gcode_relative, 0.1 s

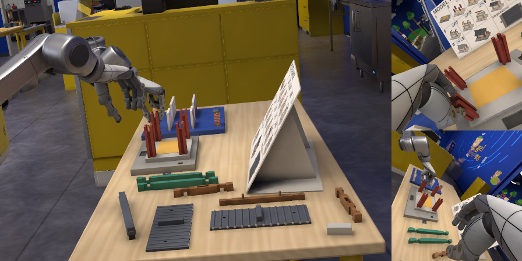R 556 -309 240, 16 23 -96, 55 79 28, 40, tips 14 23 134, 25 79 135, 6 79 136, -11 80 131. L 593 159 95, 2 0 -100, -100 -2 -2, 5, tips 16 -34 134, 18 -63 135, 7 -49 67, -11 -46 60. Base. Camera 724 -1599 536, 0 96 -27, 99 -3 -11

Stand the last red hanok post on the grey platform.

T1 G91 G1 X0.0 Y0.0 Z0.0 A0.0 B0.0 C0.0 S39.6
T2 G91 G1 X0.0 Y0.0 Z0.0 A0.0 B0.0 C0.0 S4.9
T2 M100 (thumb) 0.0 2.2 0.0
T2 M100 (index) -0.5 -2.2 0.0
